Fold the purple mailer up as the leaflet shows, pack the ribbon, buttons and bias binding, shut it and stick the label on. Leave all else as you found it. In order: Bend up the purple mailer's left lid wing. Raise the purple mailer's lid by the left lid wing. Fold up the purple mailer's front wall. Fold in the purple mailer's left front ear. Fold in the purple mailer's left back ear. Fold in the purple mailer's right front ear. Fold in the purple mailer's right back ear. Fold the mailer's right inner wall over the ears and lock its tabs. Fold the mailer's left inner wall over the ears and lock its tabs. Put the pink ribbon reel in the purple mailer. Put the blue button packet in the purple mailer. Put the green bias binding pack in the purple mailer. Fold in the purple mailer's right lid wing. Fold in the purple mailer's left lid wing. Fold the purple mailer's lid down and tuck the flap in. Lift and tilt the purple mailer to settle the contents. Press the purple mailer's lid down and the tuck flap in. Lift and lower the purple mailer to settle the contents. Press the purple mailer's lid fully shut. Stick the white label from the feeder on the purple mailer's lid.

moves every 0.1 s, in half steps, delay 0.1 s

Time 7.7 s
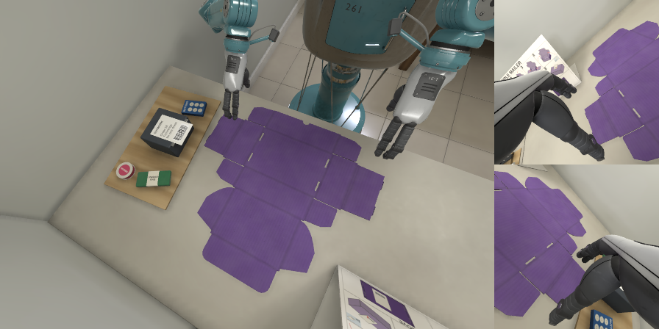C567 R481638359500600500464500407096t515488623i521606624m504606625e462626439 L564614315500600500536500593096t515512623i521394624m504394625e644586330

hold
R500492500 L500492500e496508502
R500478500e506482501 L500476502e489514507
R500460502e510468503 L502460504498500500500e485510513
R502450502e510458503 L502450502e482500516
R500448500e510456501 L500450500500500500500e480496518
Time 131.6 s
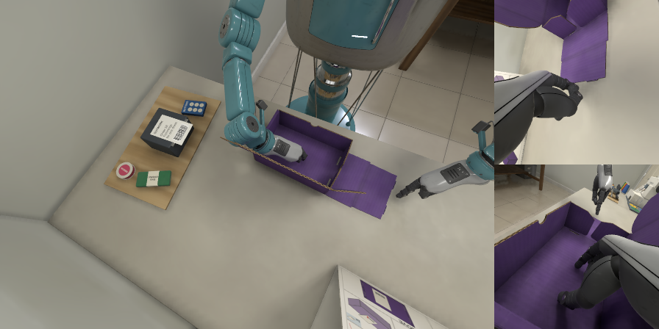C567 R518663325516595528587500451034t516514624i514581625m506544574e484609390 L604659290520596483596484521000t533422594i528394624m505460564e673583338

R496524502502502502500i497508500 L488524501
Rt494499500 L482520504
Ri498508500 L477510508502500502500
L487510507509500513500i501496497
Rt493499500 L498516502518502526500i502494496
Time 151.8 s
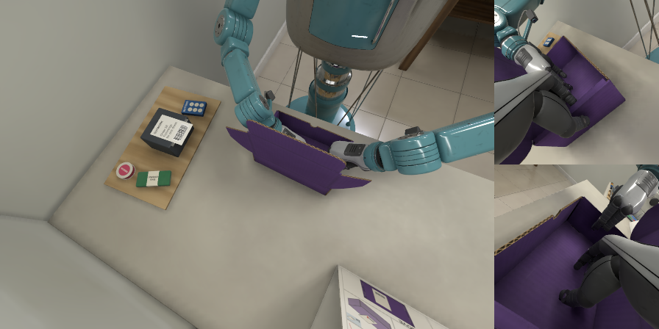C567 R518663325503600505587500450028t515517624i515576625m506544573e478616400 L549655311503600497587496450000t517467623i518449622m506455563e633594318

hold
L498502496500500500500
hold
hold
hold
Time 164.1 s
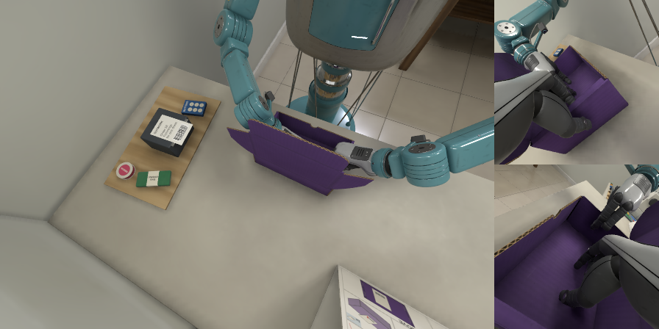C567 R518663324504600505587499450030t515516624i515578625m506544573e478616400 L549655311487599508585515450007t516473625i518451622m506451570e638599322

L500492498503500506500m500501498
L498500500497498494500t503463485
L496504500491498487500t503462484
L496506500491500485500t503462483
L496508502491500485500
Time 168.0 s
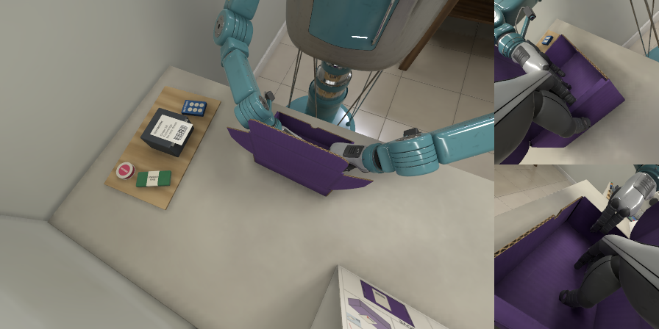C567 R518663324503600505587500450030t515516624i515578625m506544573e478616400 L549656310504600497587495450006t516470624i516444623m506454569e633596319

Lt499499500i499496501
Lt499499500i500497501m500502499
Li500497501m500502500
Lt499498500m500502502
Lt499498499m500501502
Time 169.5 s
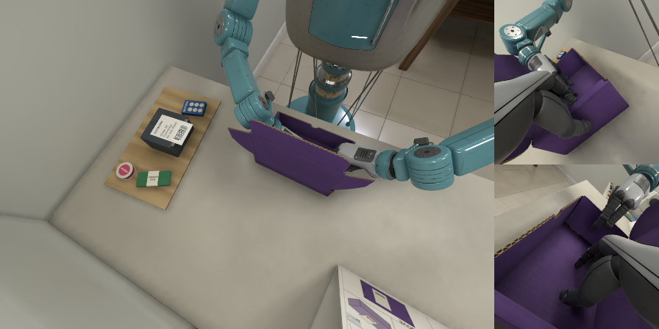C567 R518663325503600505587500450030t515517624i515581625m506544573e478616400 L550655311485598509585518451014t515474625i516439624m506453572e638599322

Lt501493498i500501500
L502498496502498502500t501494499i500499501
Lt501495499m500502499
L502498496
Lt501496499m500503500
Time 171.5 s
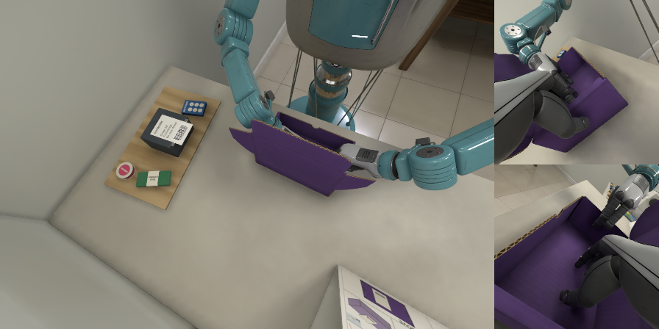C567 R518663325503600505587500450031t514517624i514582625m506544573e478616400 L551655310486599506586515451007t516469623i518447622m506447570e639599322

hold
hold
L505518492506498503500t501487496i500508497m500501500
L507508493506498505500t500499500i500501500m500500501
L507500493505498507500t500501500i500499500
L507492495505498507500m500500499
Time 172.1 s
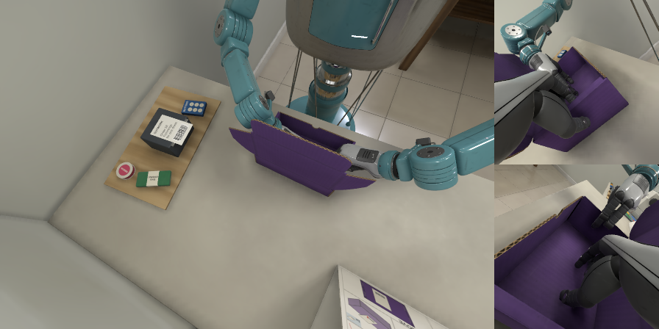C567 R518663325503600505587500450031t515517624i515582625m506544573e478616400 L551655310485599507586517451009t516470624i519446623m506447571e640599322

L507486495505498507500m500501499
L507484495505498507500
L505488494507500511500t500501500
L505494494509500515500i500505498
L505498494510500519500i500506498
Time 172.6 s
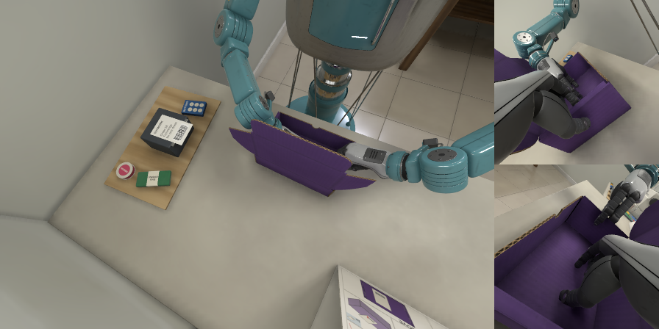C567 R518663325503600505587500450031t515517624i515581625m506544573e478616400 L552652310477597512585526453011t516470623i519441624m506447570e642600324

L505500494510500519500i500507497
L505500494507500511500i501508497
Li501509496
Li501510496
hold
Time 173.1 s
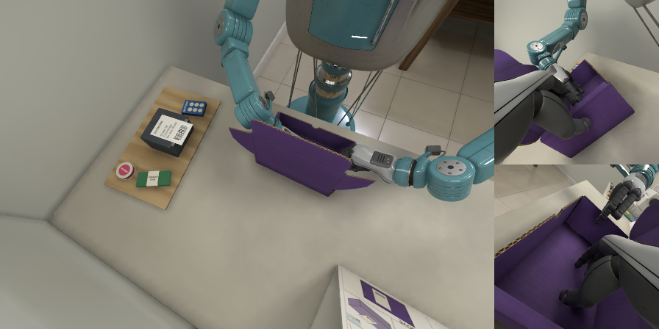C567 R518663325503600505587500450031t515517624i515582625m506544573e478616400 L552651310468593518581537455011t516471623i519442623m506447570e643602326

Lt499499501i497496501m501509504
L502506496t499497501i496493502
L502512496i496493502
L500514496t499495500i498496501
L500510498t500495500
L500508498t500499500i500503500
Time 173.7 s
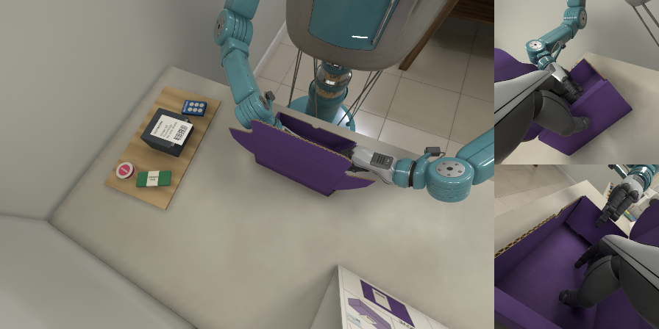C567 R518663325503600505587500450031t515516624i515581625m506544573e478616400 L552653309468593517581537455008t515468624i515433626m507456574e643603326

Lt501490497i502514497m500500499
L498514498t502480493i504524492m500500497
L498520498t503473489i505529488
L498522500i504522490m500500497e496502500
L498528502t502476489i503521490m500500497
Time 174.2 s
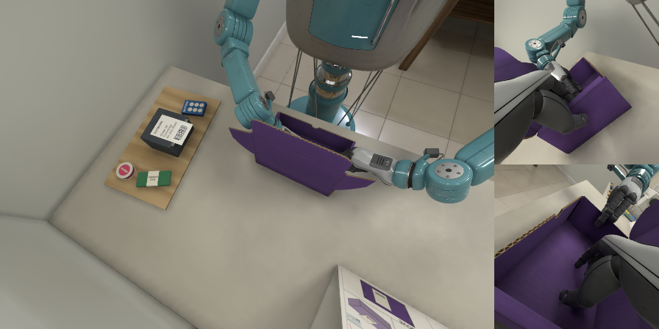C567 R518663325503600505587500450031t515516624i515581625m506544573e478616400 L552654309467593517581537455000t516462623i517442624m507455571e642603326

L498534502i503522490m500500497
L496538504t502478490i503522490m500500497
L497538506m500500497
hold
hold
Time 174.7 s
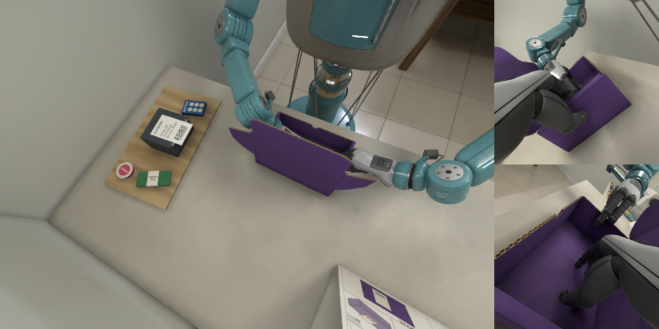C567 R518663325503600505587500450031t514516624i514581625m506544573e478616400 L552654308467593516581537455000t518459622i519442624m506453567e642603326

Lt500482492i501520491m500501498
Lt500486494i500516493
L495538506t499488496i499514495
L495540506t499490497i499511496
Lt499492498i501510497
Lt499493498i501509497
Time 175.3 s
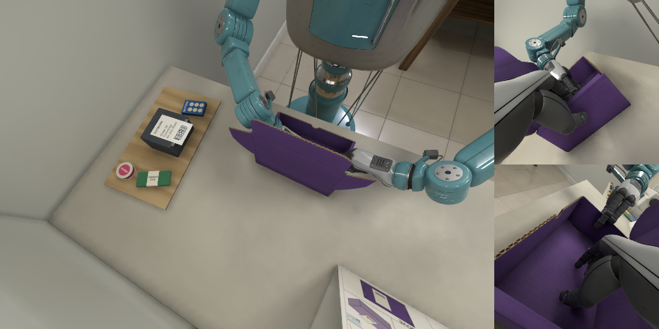C567 R518663325503600505587500450031t514516624i514581625m506544573e478616400 L552655309467593517581537455000t517460622i516441624m506452565e642603326

Li501508497
Lt499494499
Li501507498
hold
Lt499494499
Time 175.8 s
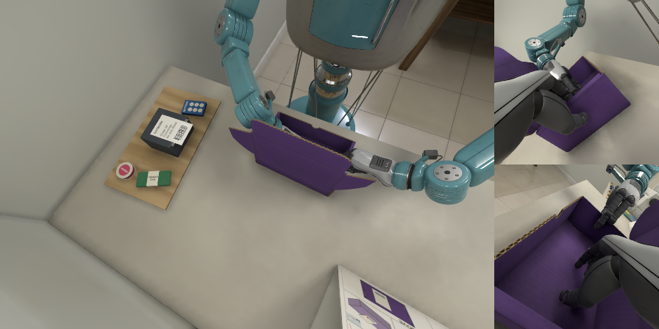C567 R518663325503600505587500450031t514516624i514581625m506544573e478616400 L552655309467593517581537455000t517461623i516441624m506452565e642603326

hold
L498534504t499491498i501509497
R494516503 L500526502502500498500t501484494i503515494
R494512503 L500518500t501481493i503518493
L500510500502500500500i503518492
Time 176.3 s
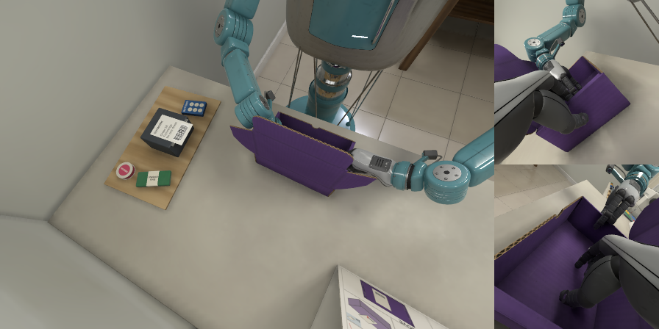C567 R518663325503600505587500450032t515516624i514582625m506544573e478616400 L552655309467593517581537455000t517461623i516442624m506452565e642603326

L500504498t501482493
L498502498
Lm500501499
L498502498500498502500
R496512504
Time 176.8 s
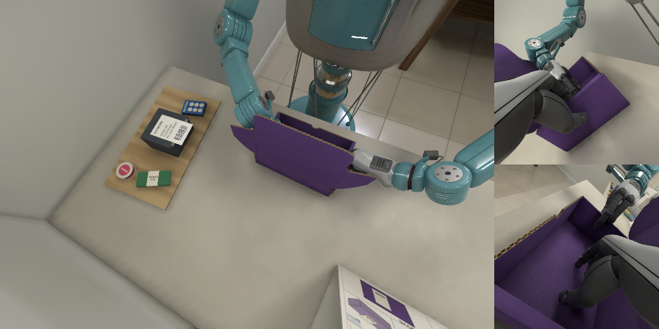C567 R518663325503600506587500450033t515515624i514582625m506544573e478616400 L553655309467593517581537455000t516460623i516441624m506453565e642603326

Lm500501498
B501500501
Ri501497500 B509500507
B524501518
Rt500499500i500498500m500500502 B539503529
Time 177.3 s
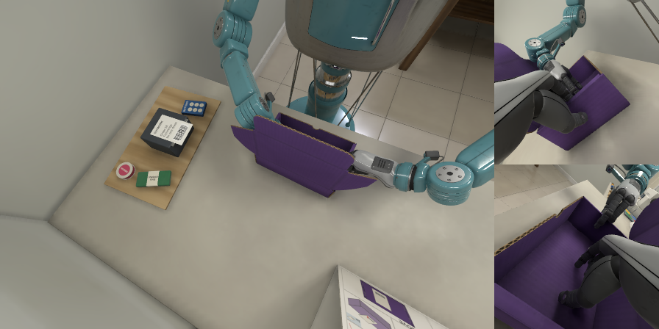C567 R518663320503600506588500452033t515514624i516581625m506544573e477616394 L553655305466593515582537457000t516460623i516441625m507454563e643604324

B549504536
R500504496500500500500t500499500 L500504496 B488499491
hold
hold
hold
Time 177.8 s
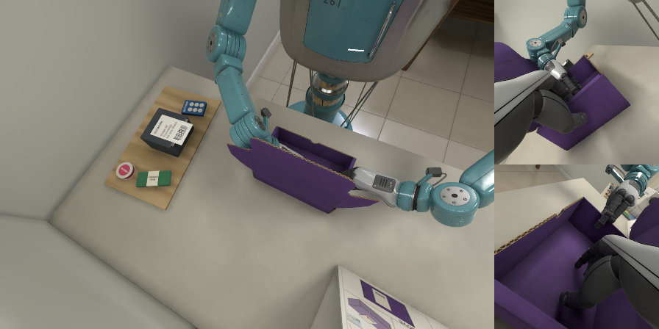C567 R518662320503600505588500453033t515514624i515580625m506544574e476616391 L553653304466593515582537457000t516460623i516441624m507454563e642604323

hold
hold
hold
R500504502
hold
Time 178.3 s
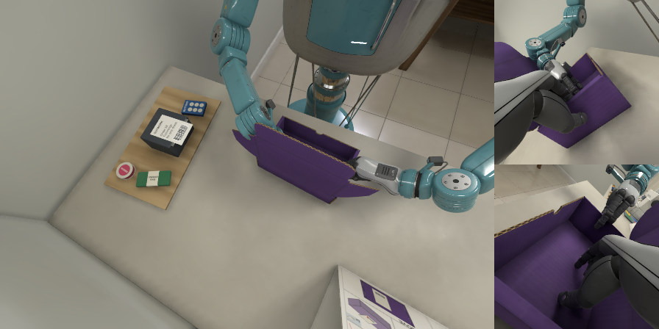C567 R519663318503600506588500453034t515513624i515580625m506544575e476616392 L554655303465593516582538458000t515460623i516441624m506454563e643604323

hold
R500500500500500500500i501501500 L500500500 B499500500
hold
Ri500501501
hold
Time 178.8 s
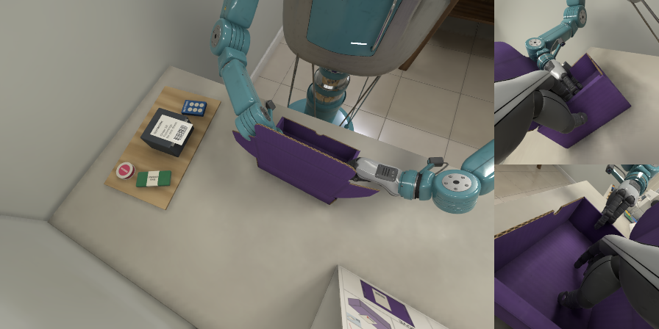C567 R519663318503600506588500453034t515513624i516581625m506544575e476616392 L554655303466593515583538458000t515460623i516441624m506454563e643604323

hold
Ri500500499 B503500501
Ri500500499 B513501508
B528502519
B540504528
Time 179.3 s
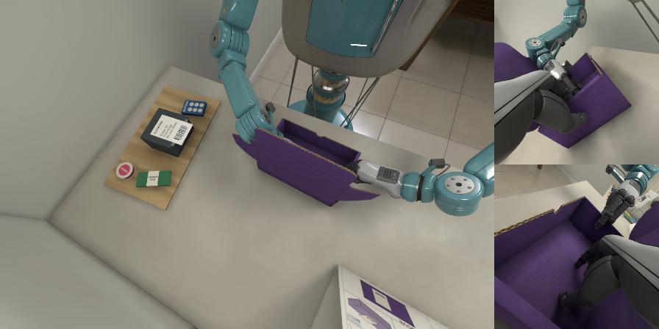C567 R519663311503600505590500456034t515513624i515580625m506544575e475616384 L555655297465593514584538460000t515460623i516441624m507454563e644604320

B545505531
B540504528
B527502519
B511501507
hold
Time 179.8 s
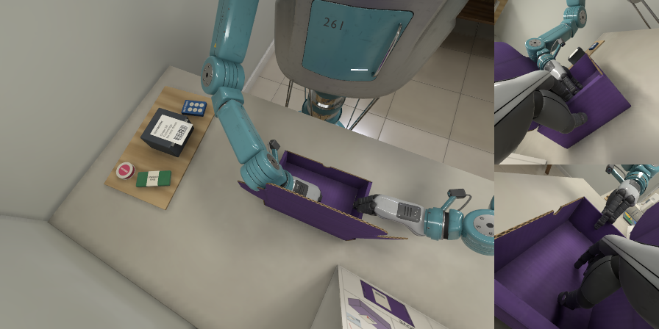C567 R523663290502600506593500463034t515513624i515580625m506544575e472616359 L559655279464593512587538467000t515460623i516441624m506454563e646603310

hold
hold
hold
hold
hold
R494498497 L494500497
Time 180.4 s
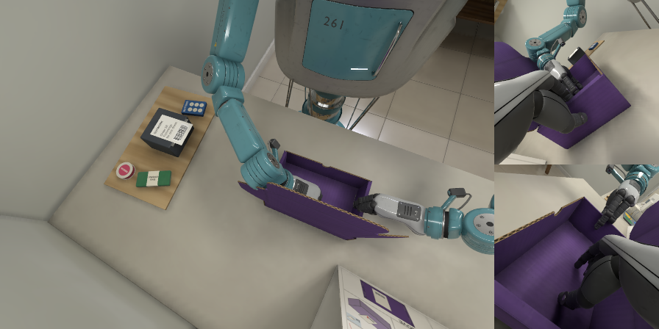C567 R523663291502600506593500463034t515513624i515580625m506544575e472616360 L559655280464593512587538467000t515460623i516441624m506454562e646604310

R485494493500498500500 L486500495500498500500
R471496483500496500500 L473500489500496500500
R462498478500496500500 L463500484500496500500
R454500474500494500500 L454500482500494500500
R447500471500492500500 L448500479500492500500
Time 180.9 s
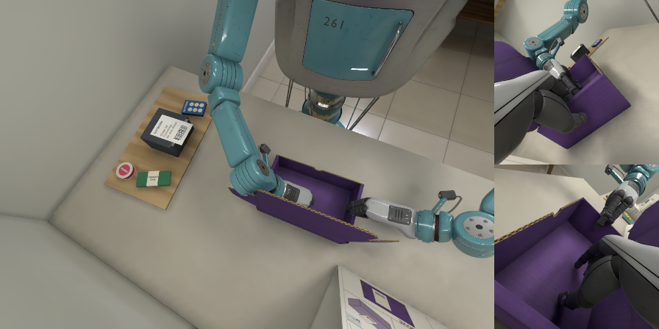C567 R515663287502600506594500466034t515513624i515580625m506544575e471613357 L551655276464593510588537470000t515460623i516441624m506454562e640605308

R443500468500492500500 L446500477500492500500
R445500469500494500500 L446500479500494500500
R448500471500494500500 L450500481500494502500
R456500474 L457500484500494502500
R469500483500496502500 L471498487
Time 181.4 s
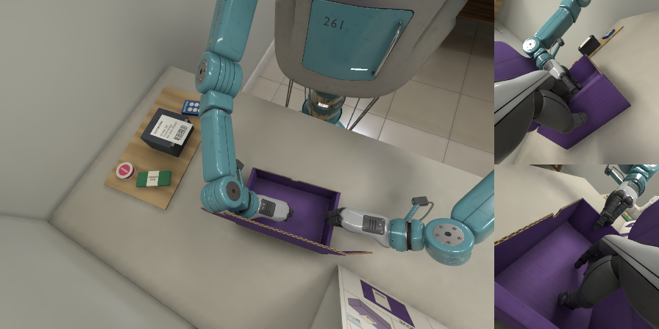C567 R501662279502600506596499472034t515513624i515580625m506544575e473604349 L538655271463593508589538475000t516460623i516441624m506454562e628606304

R481500490 L483500490500498500500
R492500495 L490500497500498500500
hold
hold
hold
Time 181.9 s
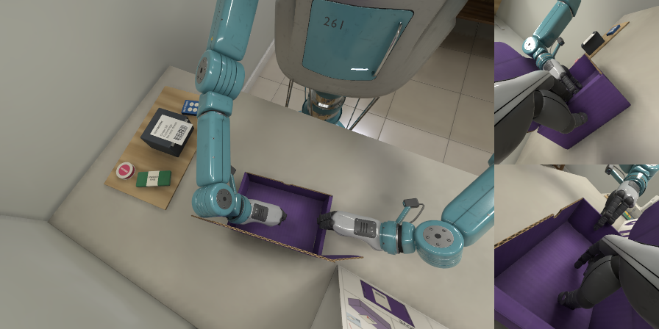C567 R498662277501600506596500473034t515513624i515580625m506544575e474601347 L535655270463593508590537477000t516460623i516441624m507454562e625606304

hold
hold
L502498502
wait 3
Rt500497500i500503500 Lt502490496i502512496
Lt500498499i500502499
Lt500501500i500499500
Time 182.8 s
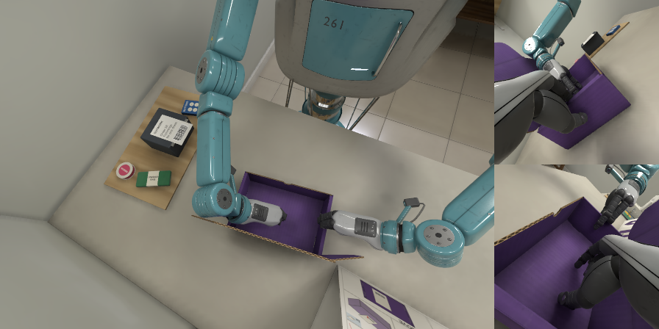C567 R498662277501600506596500473036t515511624i515582625m506544575e474602347 L535655270463593508590537477000t516461623i516440625m507454563e626606304

Lt500501500i500499500
Lt500502500i500499500
L500500502t500503500i500498500
Lt500511501i500492500m500501503
Lt500518501i500485500
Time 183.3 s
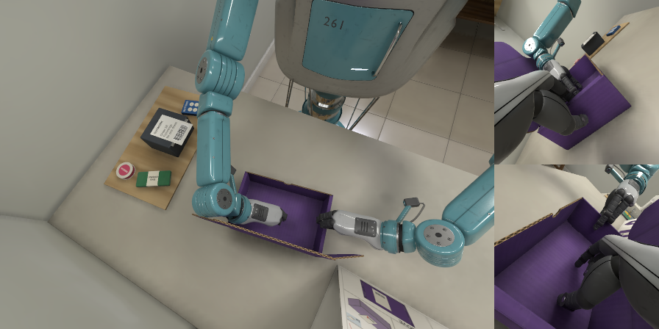C567 R498662277501600506596500473038t515510624i515583625m506544575e474602347 L535654271463593508590538477005t515465623i516436625m507455563e626606304

Lt500518501i500485500m500502507
Li500491500m500500506
Lm500500506
Lt500503500m500500505
Lm500500503
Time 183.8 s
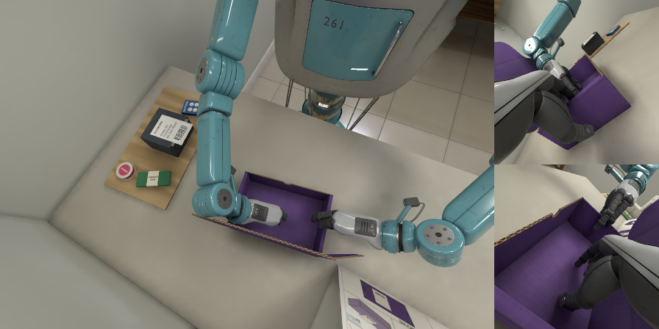C567 R498662277501600506596500473038t515510624i515583625m506544575e474602347 L536654270463593508590538477029t515483624i516422625m507456571e626606304

Lm500500503
R500490502498500500500 Lm499500503
R501464510494504501500
R504440520490508503500 Lm499500503
R501426528492512501500 Lm500500502
